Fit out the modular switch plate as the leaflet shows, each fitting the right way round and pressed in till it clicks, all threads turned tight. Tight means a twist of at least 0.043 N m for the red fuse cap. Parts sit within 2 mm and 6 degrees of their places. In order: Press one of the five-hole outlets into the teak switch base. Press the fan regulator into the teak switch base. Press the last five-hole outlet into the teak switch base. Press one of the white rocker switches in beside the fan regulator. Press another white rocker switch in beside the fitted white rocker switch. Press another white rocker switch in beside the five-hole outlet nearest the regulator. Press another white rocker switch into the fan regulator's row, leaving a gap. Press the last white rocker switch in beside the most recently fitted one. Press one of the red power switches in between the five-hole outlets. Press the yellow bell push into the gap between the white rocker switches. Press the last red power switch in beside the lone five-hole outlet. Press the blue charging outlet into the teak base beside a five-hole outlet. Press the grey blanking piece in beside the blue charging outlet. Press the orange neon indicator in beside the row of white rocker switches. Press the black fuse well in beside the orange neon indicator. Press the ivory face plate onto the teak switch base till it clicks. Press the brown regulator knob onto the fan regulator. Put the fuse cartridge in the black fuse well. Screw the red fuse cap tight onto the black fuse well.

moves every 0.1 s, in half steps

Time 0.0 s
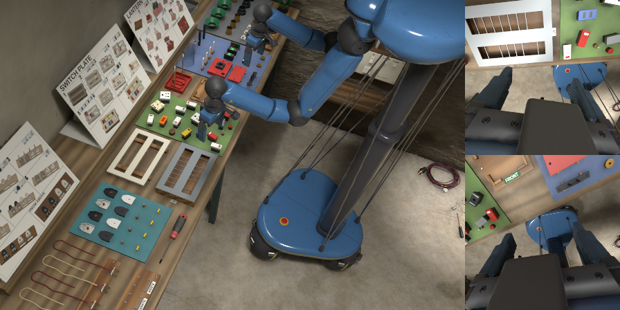C552 R559818625500600500558500582094e635783619 L518826525500600500558500582094e594792527

hold
B501502501
B503509504
B505518508
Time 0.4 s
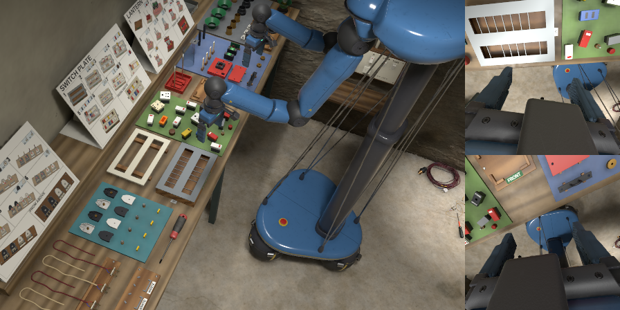C552 R557818623499600500557501582094e634783618 L517825523499600500557501582094e593792525

B507527512
B510534516
B512542519
B514549522
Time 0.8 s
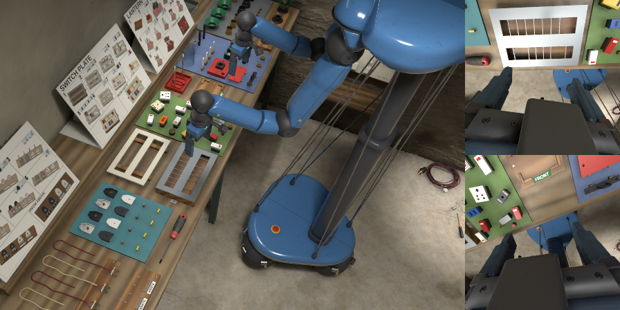C552 R540818606500600500553500585094e619783607 L505826504500600500553500585094e583792512

R498500498 B515554525
B516558527
B517562528
B518565529
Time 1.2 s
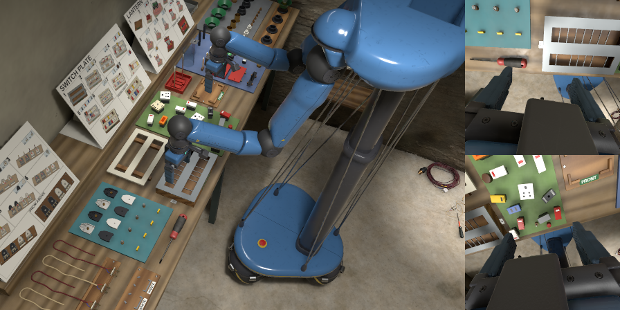C552 R516818578500600500545500589094e595783586 L489826473500600500545500589094e567792489

B518566530
B518566530
B518565530
B517562528
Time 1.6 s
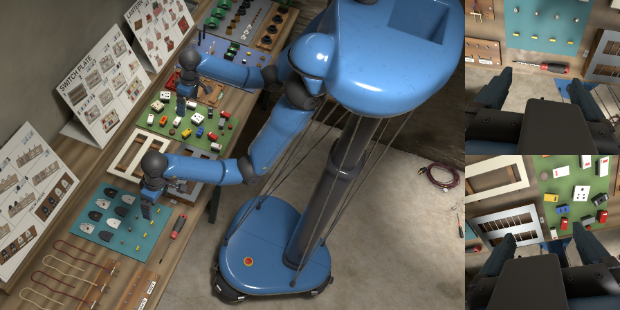C552 R491819544500600500537500593094e570783559 L475826437500600500537500593094e550792460

B516558527
B515553524
B514547522
B512541519
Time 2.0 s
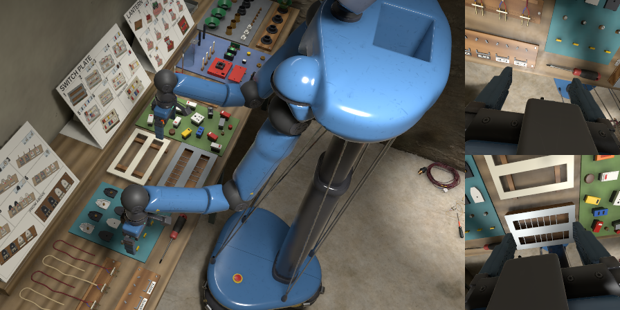C552 R475819516500600500530500595094e552783536 L466826408500600500530500595094e539792436

B509533515
B507525511
B505516508
B503508504
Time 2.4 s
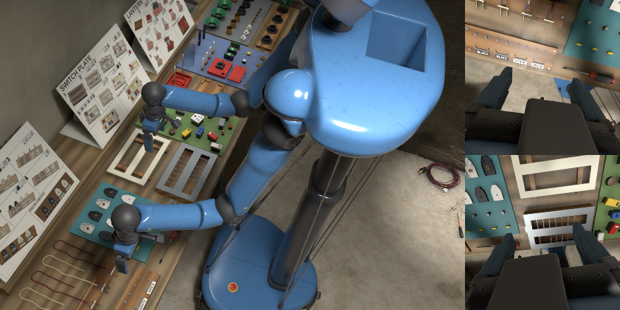C552 R468819503500600500527500596094e543783524 L463827395500600501527499596094e535792423

hold
hold
hold
hold
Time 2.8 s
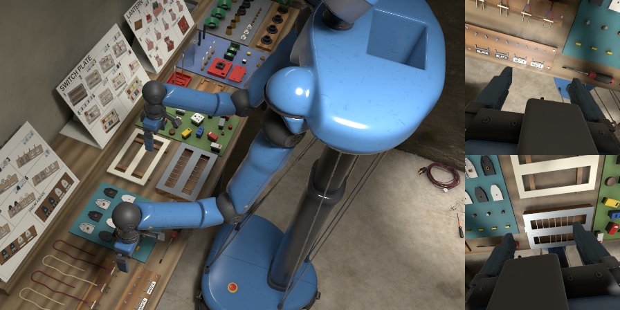C552 R469818505500600500527500596094e543783524 L463826397500600500527500596094e534792423

hold
hold
E489500
E464501
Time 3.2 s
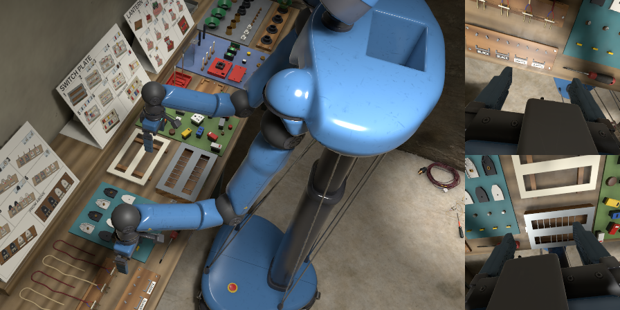C552 R468818504500600500527500596094e543783524 L463826396500600500527500596094e534792423

E430502
E399502
E377503
E370503
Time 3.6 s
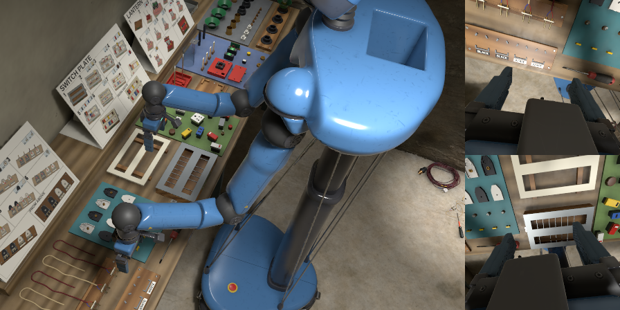C552 R469818504500600500527500596094e543783524 L463826396500600500527500596094e534792423

E377503
E400502
E434502
hold
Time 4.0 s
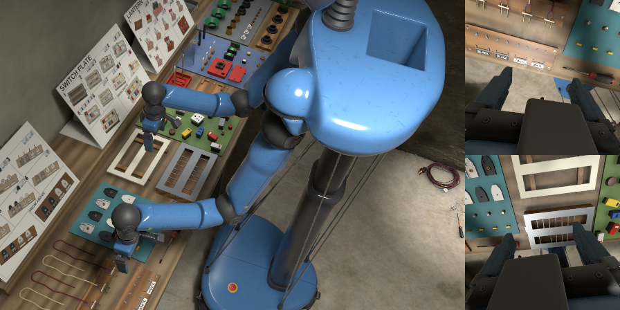C552 R469818504500600500527500596094e543783524 L463826396500600500527500596094e534792423

hold
hold
hold
hold
hold
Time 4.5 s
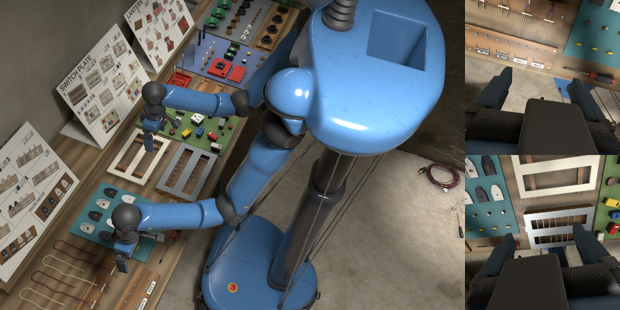C552 R469818504500600500527500596094e543783524 L463826396500600500527500596094e534792423

R512506523500502500460
R525516550500506500500
R537524576500508500500
R547528594500510500500
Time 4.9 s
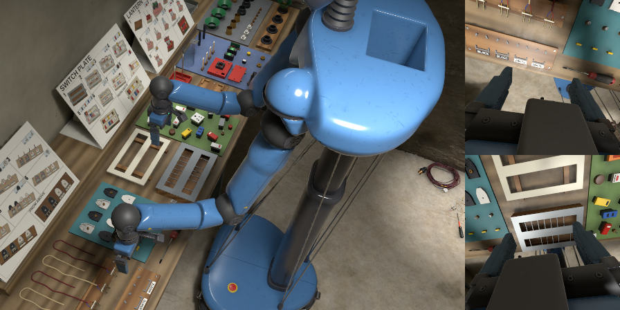C552 R475822517500600500531500595090e549786528 L463826396500600500527500596094e534792423

R551530601500512500500
R549532602502512499500
R548532600502510499500
R550530599502510499500
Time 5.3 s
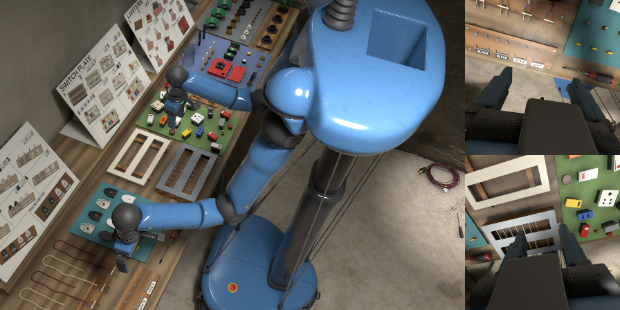C552 R486829539500600499539501592054e561791536 L463826396500600500527500596094e534792423

R550530599502512499500
R548532600502512499500
R549532602500510500500
R548530600501510502500
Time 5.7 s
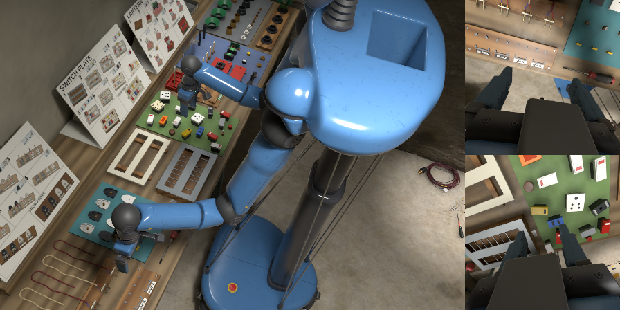C552 R496836561500600499547501588054e571793540 L463826396500600500527500596094e534792423

R545528592503510501500
R541526581502510499500
R528518558502508499500
R515510533
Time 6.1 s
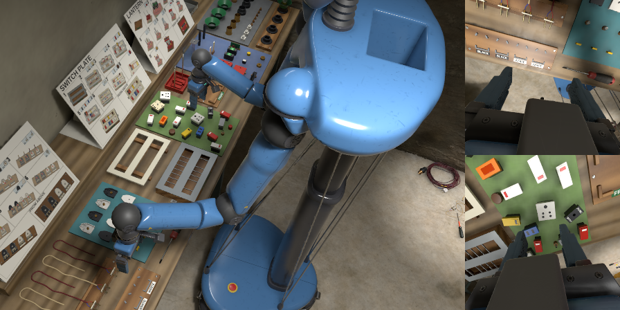C552 R504841576500600500553501585054e575794541 L463826396500600500527500596094e534792423

R507504515
hold
hold
hold
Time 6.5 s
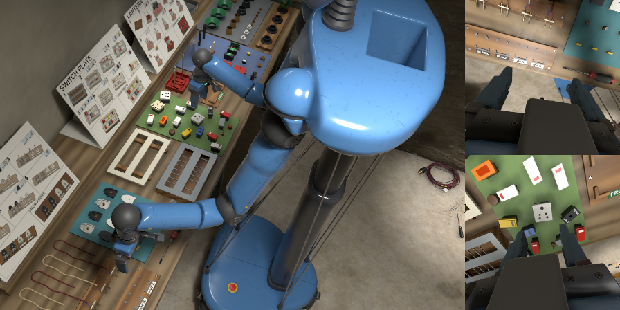C552 R505842577500600500553500585054e575794541 L463826396500600500527500596094e534792423

R500504500 L500504500
R500516500e498516501 L500516500e500516500
R500530500e498534501 L500530500e500534500
R500544500e498542501 L500544500e500544500
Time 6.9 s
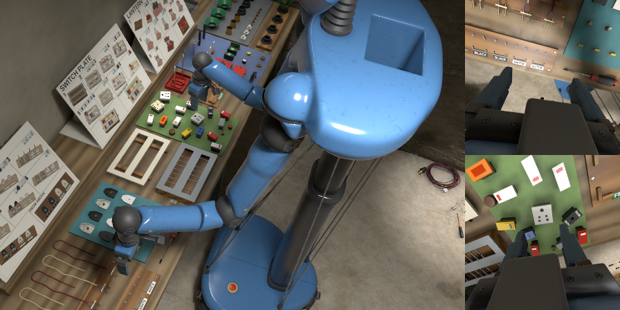C552 R505845578500600500553500585054e575798541 L463830396500600500527500596094e534795423

R498552501e500542500 L500552500e503542501
R500548500e500540500 L500548500e503542501
R502540499e500540500 L500540500e500540500
R502538499e500540500 L500538500e500540500
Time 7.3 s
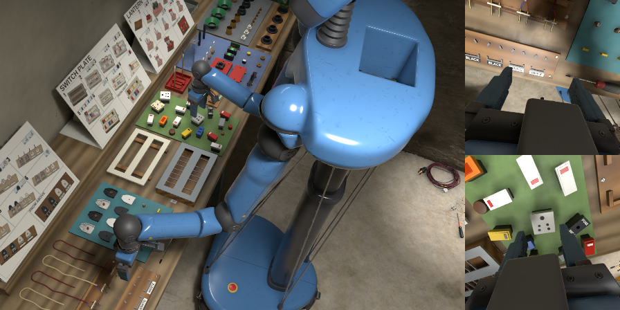C552 R505857578500600500553500585054e575807541 L463842396500600500527500596094e535804423

R500538500e498540501 L500538500e500540500
R500530500e498540501 L500530500e497540499
R500516500e498530501 L500516500e497528499
hold
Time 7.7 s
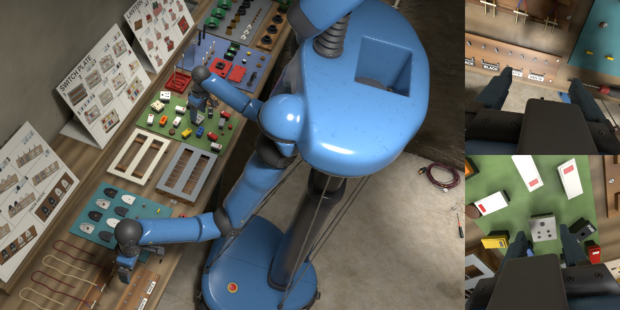C552 R504862578500600500553500585054e575815541 L463847396500600500527500596094e534812423

hold
hold
R500500500 L503500501
hold
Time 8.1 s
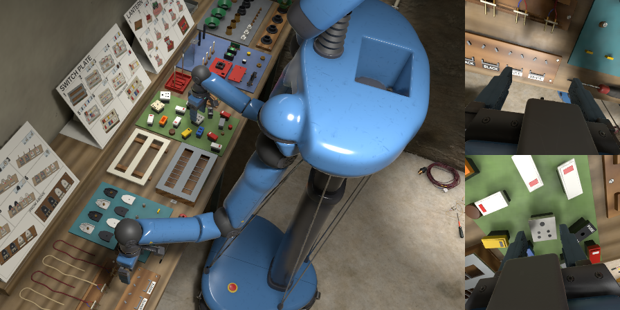C552 R505862578500600500553500585054e575815542 L463847396500600500527500596094e534812423

R500504500500502500500 L500500500
R501510502500506500500
R501518502500506500500
R503524501
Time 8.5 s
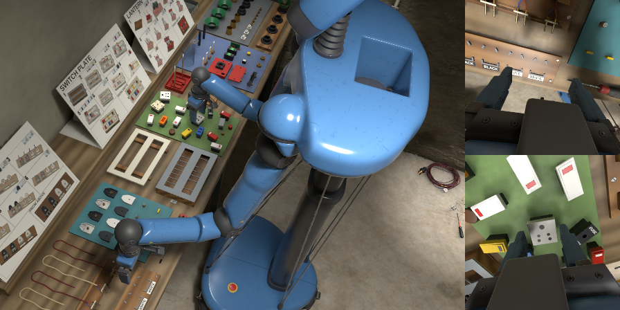C552 R505865578500600500555500583054e575815541 L463847396500600500527500596094e534812423

R503520501
R500510500
R500504500
hold
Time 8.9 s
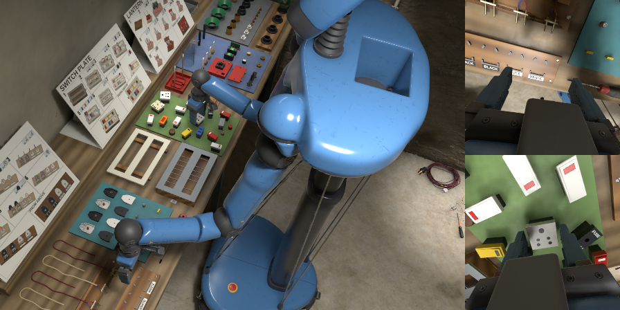C552 R505868578500600500555500583054e576815541 L463847396500600500527500596094e534812423

R500500500
hold
R500500500500500500480
hold
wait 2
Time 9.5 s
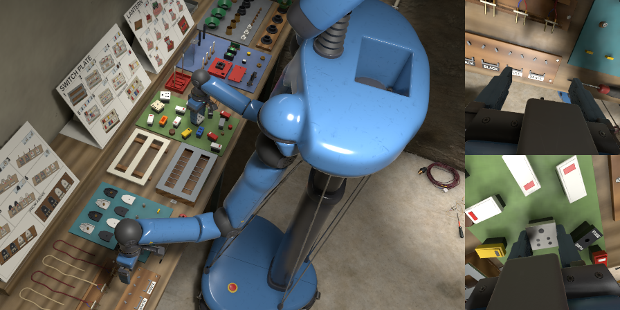C552 R505868578500600500555500583044e576815541 L463847396500600500527500596094e534812423

hold
R500488500
R500472500
R500456500
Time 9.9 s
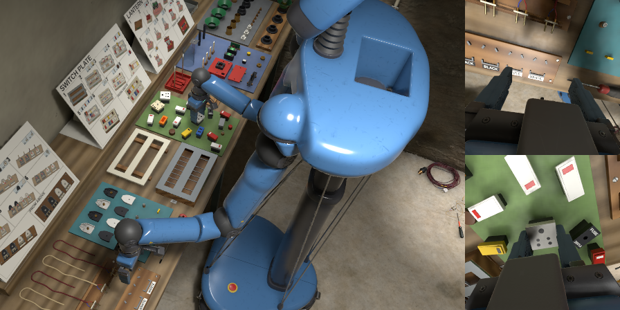C552 R505866578500600500555500583043e575815541 L463847396500600500527500596094e534812423

R502446499
R503454479499498498500
R506472453499494498500
R509488422500490500500
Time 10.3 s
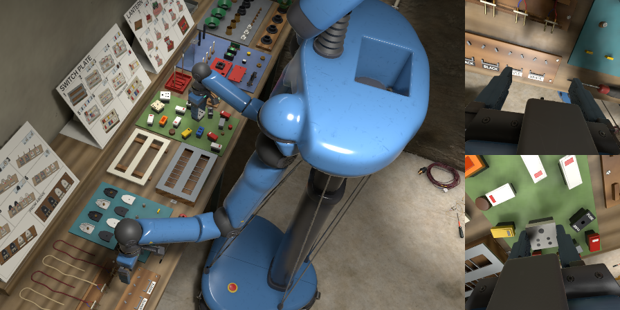C552 R505856575500600500554500584043e576815541 L463847396500600500527500596094e534812423

R514496396500488500500
R517498382500488500500
R517500379498486501500
R517500382497486499500
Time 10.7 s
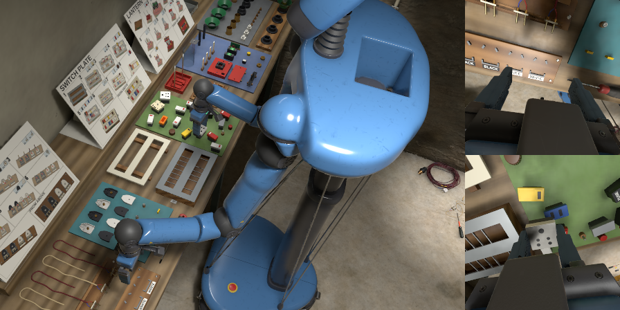C552 R508855548500600501545499589043e585816536 L463847396500600500527500596094e534812423

R515500383497486499500
R515502388497488499500
R515504395497488499500
R510508420497490499500
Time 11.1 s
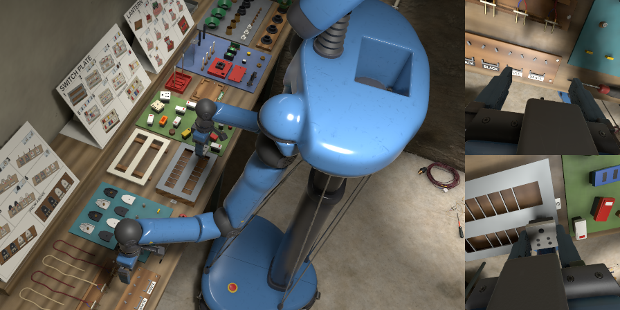C552 R512855524500600501536499593043e588816536 L463847396500600500527500596094e534812423

R506512451
R502508477498498501500
hold
R500500500
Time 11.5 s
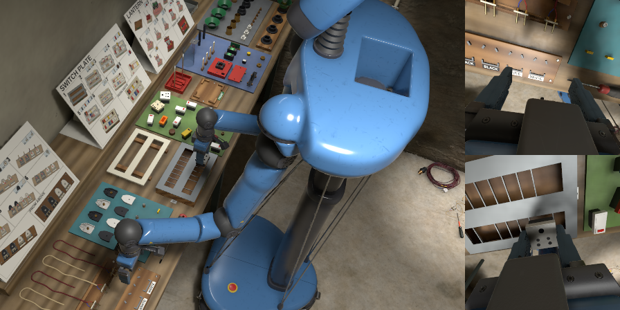C552 R513857517500600500534500594043e588816536 L463847396500600500527500596094e534812423

hold
hold
R500502500
R499506498
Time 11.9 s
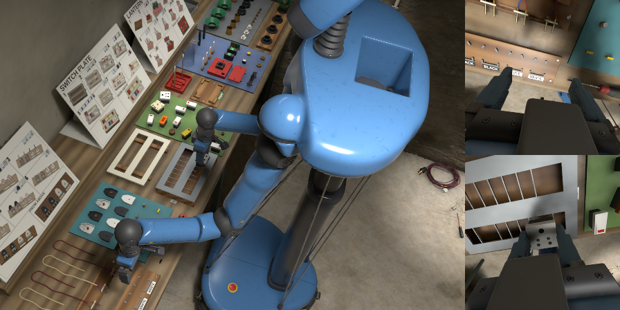C552 R513858517500600500534500594043e588816536 L463847396500600500527500596094e534812423

R500510500
R500510500
R500508500
R502508499
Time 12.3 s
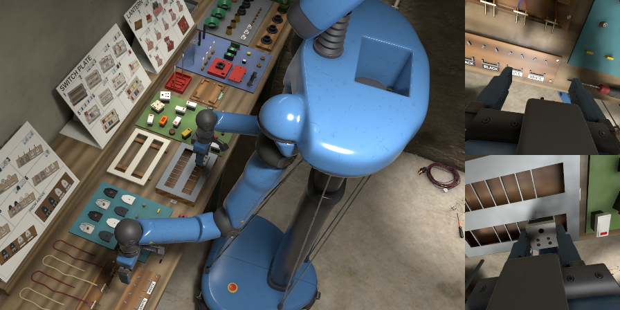C552 R512859517500600500534500594043e589816536 L463847396500600500527500596094e534812423

R502510499
R500510500
R500510500
R500508500
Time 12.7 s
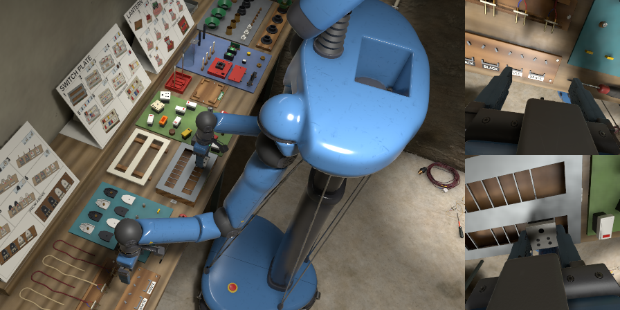C552 R513862517500600500534500594043e589816536 L463847396500600500527500596094e534812423

R500508500
R500510500
R500510500
R500508500
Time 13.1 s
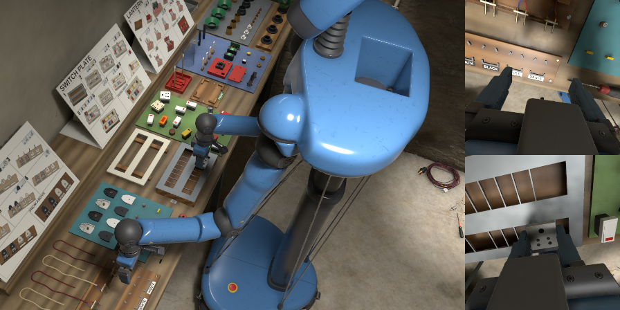C552 R512864517500600500534500594043e589816536 L463847396500600500527500596094e534812423

R502508499
R502508499
R500508500
R500510500
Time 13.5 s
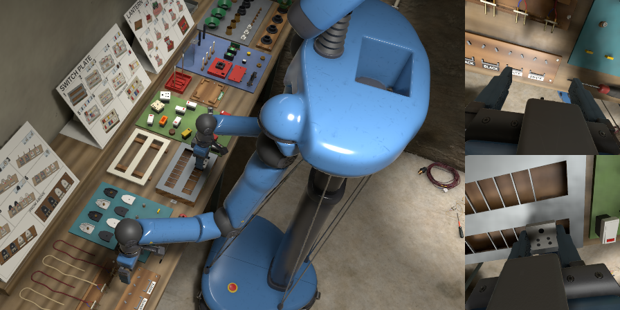C552 R513865517500600500534500594043e590816536 L463847396500600500527500596094e534812423

R500514500
R500518500
R500522500
R500524500
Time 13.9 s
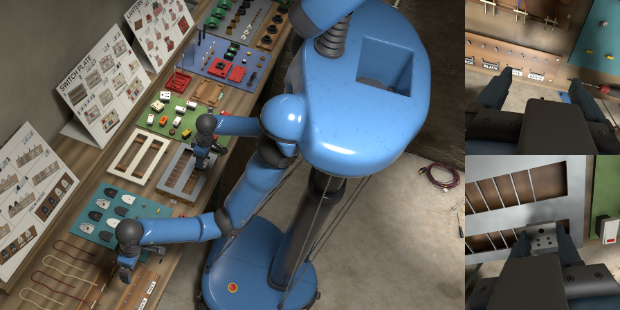C552 R513865517500600500534500594043e589816536 L463847396500600500527500596094e534812423

R500500500
hold
hold
hold
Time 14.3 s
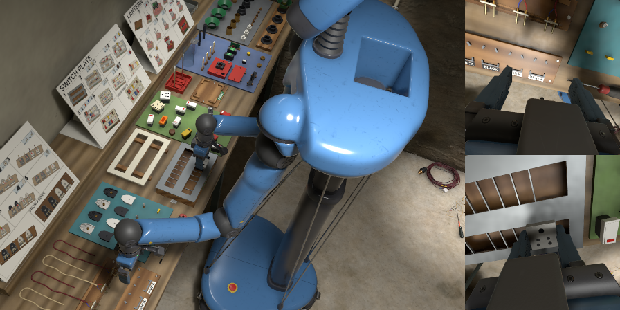C552 R513865517500600500534500594043e590816536 L463847396500600500527500596094e534812423

hold
hold
R500500500500500500510
hold
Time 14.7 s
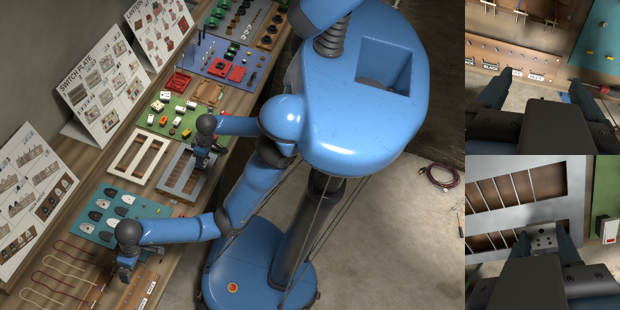C552 R513865517500600500534500594043e590816536 L463847396500600500527500596094e534812423

hold
hold
hold
hold
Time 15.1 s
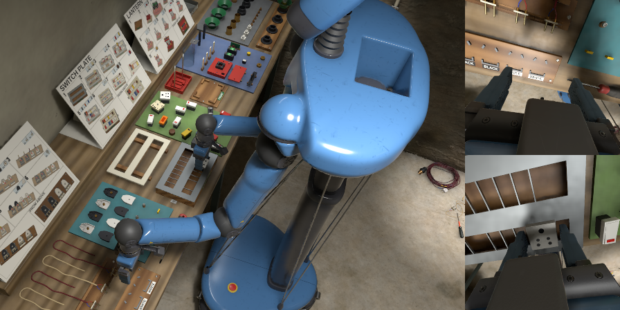C552 R513865517500600500534500594053e590816536 L463847396500600500527500596094e534812423

R500492500
R502478499
R494470509500494500500
R476476532500482500500
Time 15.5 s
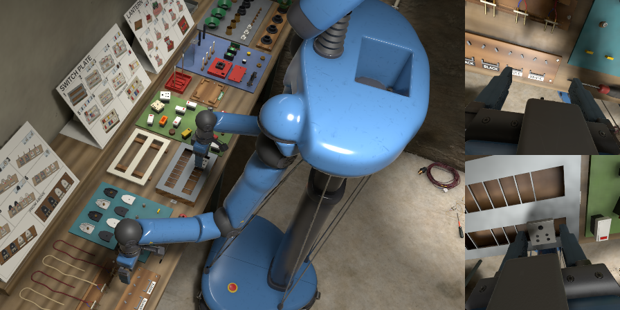C552 R511861519500600500530500595053e589816536 L463847396500600500527500596094e534812423

R458486560499470498500
R442494583500458500500
R432498597502452499500
R428500602502448499500
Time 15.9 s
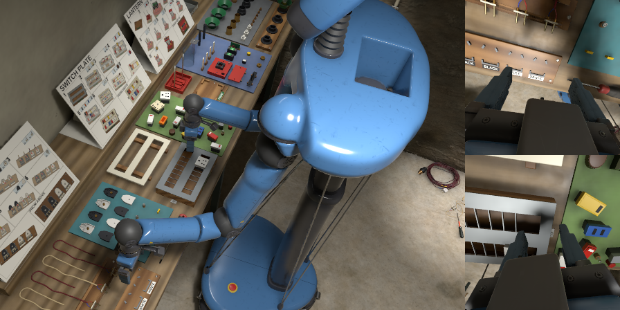C552 R498859537501600500498500600053e578815535 L463847396500600500527500596094e534812423

R428500602501448502500
R430500602501448502500
R430498602503448501500
R428498602503448501500
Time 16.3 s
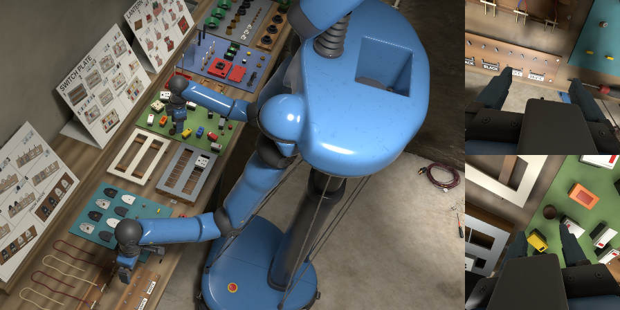C552 R483859560500600500460500592053e562812541 L463847396500600500527500596094e534812423

R428500602501448502500
R428500602501448502500
R430500598503450501500
R433502591503452501500
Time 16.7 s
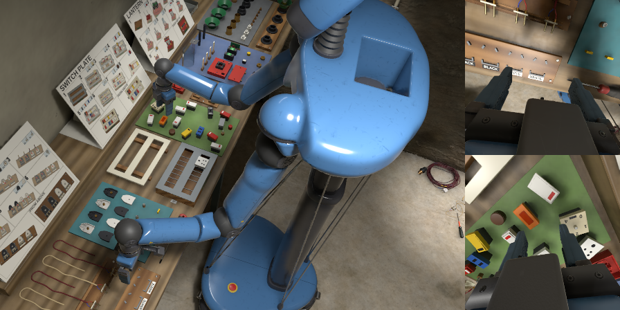C552 R467860582501600500428500570053e544803552 L463847396500600500527500596094e534812423

R445506574501460502500
R467512548501474502500
R483512525501488502500
R493506507
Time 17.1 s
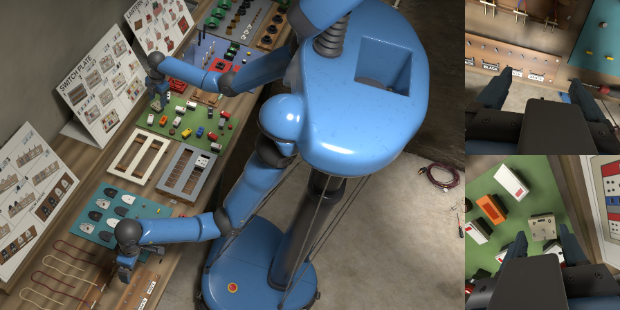C552 R461862591500600500418500557053e533795559 L463847396500600500527500596094e534812423

hold
hold
R500500500
R500504500
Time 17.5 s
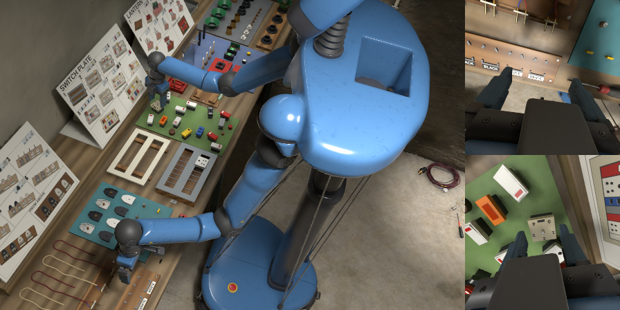C552 R460862591500600500418500557053e533795559 L463847396500600500527500596094e534812423

R500510500500502500500
R500514500500504500500
R502520499
R502520499
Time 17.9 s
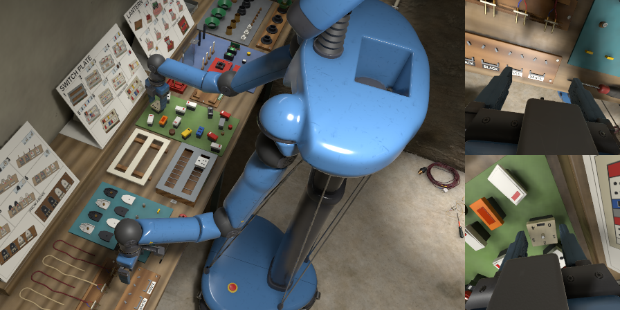C552 R460865591500600500419500558053e533794559 L463847396500600500527500596094e534812423

R500514500
R498506501
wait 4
R502500499500500500481
hold
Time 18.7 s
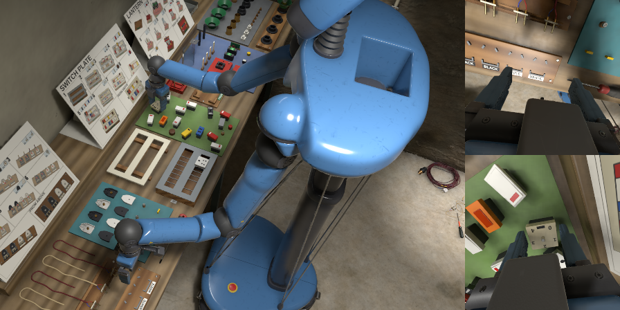C552 R461867591500600500419500558053e533794559 L463847396500600500527500596094e534812423

hold
hold
hold
hold
R500492500
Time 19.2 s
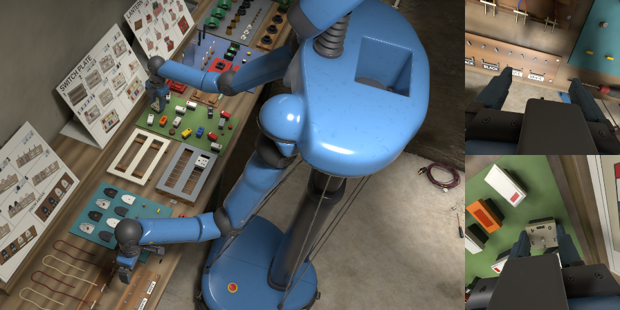C552 R461867591500600500419500558043e533794559 L463847396500600500527500596094e534812423

R500476500
R500462500
R500450500
R508450490500492500500
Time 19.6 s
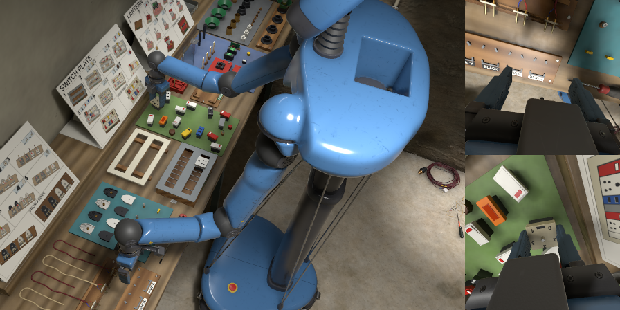C552 R460860591500600500419500558043e534795559 L463847396500600500527500596094e534812423

R520460468500472500500
R536476441499450498500
R550488415499430498500
R558498403500418500500
